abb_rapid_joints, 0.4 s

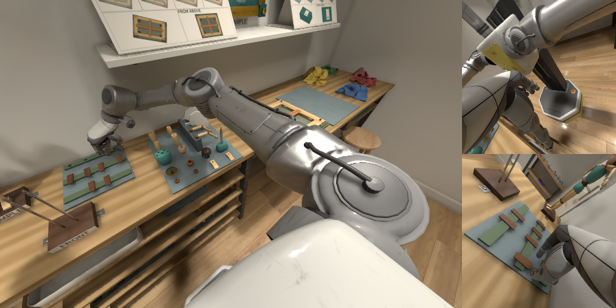R joints 90 26 -101 45 -33 47 101, 769 51 51, 20 0 -98, 0 100 0, 14, tips 15 29 134, 16 72 135, 7 47 80, -11 43 71. L joints 15 92 19 131 153 -105 -72, 306 362 218, 0 0 -100, 71 71 0, 104, tips 9 10 133, 25 -112 135, 6 -113 135, -11 -113 131. Torso joints 579. Base. Head -38 46. Camera 118 -48 499, 54 -43 -72, -62 -78 0
T_ROB_R: MoveAbsJ [89.9,25.5,-100.9,44.9,-32.9,47.1,100.5], vmax, fine, tool0;
T_ROB_R: g_MoveTo 14.1;
T_ROB_R: Set_thumb [15.1,29.2,134.0];
T_ROB_R: Set_index [16.4,71.9,134.8];
T_ROB_R: Set_middle [7.0,47.1,79.9];
T_ROB_R: Set_ring [-11.1,43.0,71.2];
T_ROB_L: MoveAbsJ [15.0,92.0,19.0,131.1,153.0,-104.6,-71.8], vmax, fine, tool0;
T_ROB_L: g_MoveTo 103.7;
T_ROB_L: Set_thumb [8.8,10.0,133.1];
T_ROB_L: Set_index [24.9,-112.4,134.9];
T_ROB_L: Set_middle [6.5,-112.6,135.3];
T_ROB_L: Set_ring [-11.3,-113.2,131.3];
Set_torso [579.5];
Set_base [0.0,0.0,0.0];
Set_head [-38.3,45.8];

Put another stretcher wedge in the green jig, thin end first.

T_ROB_R: MoveAbsJ [89.6,25.5,-101.0,45.1,-33.0,46.6,100.4], vmax, fine, tool0;
T_ROB_R: Set_thumb [15.3,30.0,134.1];
T_ROB_R: Set_index [16.3,71.5,135.6];
T_ROB_R: Set_middle [6.9,47.0,79.9];
T_ROB_R: Set_ring [-11.1,43.0,71.3];
T_ROB_L: MoveAbsJ [15.0,92.0,18.9,131.0,153.0,-104.7,-71.9], vmax, fine, tool0;
Set_base [0.1,0.2,0.0];
